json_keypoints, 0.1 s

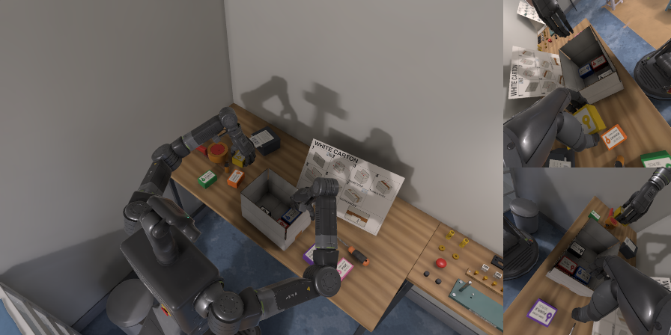R 512 -106 1047, 0 -20 -98, -1 98 -20, 76, tips 15 1 124, 21 92 126, 4 92 125, -13 93 122, -27 90 109. L 528 275 1041, -5 25 -97, -19 95 25, 52, tips 15 -15 124, 21 -81 125, 4 -82 125, -12 -81 121, -27 -78 109. Base. Camera -127 -521 2273, 42 46 -78, 71 -70 -3
{"right": {"points": [512.2, -81.4, 1164.3, 512.3, -152.4, 1056.4, 511.7, -58.7, 1037.2], "thumb": [14.9, 1.3, 124.5], "index": [21.0, 92.0, 125.8], "middle": [4.1, 92.0, 125.4], "ring": [-12.7, 92.6, 121.8], "little": [-26.7, 90.4, 108.7]}, "left": {"points": [534.9, 244.9, 1157.4, 521.4, 308.6, 1050.4, 535.3, 240.5, 1032.2], "thumb": [15.3, -14.8, 124.4], "index": [21.3, -81.5, 125.3], "middle": [3.9, -81.7, 125.4], "ring": [-12.2, -80.6, 121.3], "little": [-27.1, -78.2, 109.4]}, "base": [0.0, 0.0, 0.000]}

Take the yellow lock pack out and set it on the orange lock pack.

{"right": {"points": [522.5, -4.6, 1160.6, 523.3, -79.6, 1055.4, 522.1, 13.2, 1032.6], "thumb": [15.0, 1.2, 124.4], "index": [21.0, 92.2, 125.8], "middle": [4.2, 92.2, 125.5], "ring": [-13.0, 92.6, 121.7], "little": [-27.5, 93.9, 107.0]}, "left": {"points": [536.7, 285.2, 1099.6, 522.3, 342.2, 991.2, 535.7, 288.5, 976.3], "thumb": [14.9, -31.8, 121.5], "index": [21.1, -71.9, 124.4], "middle": [4.0, -75.7, 124.5], "ring": [-12.8, -78.1, 121.7], "little": [-27.1, -78.1, 109.4]}}
